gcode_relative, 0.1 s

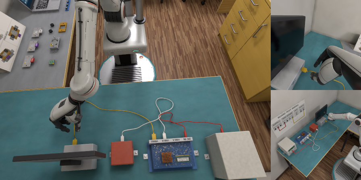R 708 -234 108, 35 0 -94, -2 -100 0, 11, tips 21 43 177, 22 89 178, 9 62 106, -14 57 93, -30 55 85. Base. Camera 885 90 841, -44 -1 -90, 7 100 -4

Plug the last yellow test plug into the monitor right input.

G91 G1 X-4.0 Y0.1 Z1.9 A0.0 B0.0 C0.0 S12.1
M100 (thumb) -0.5 -2.0 0.8
M100 (index) 0.0 2.8 0.3
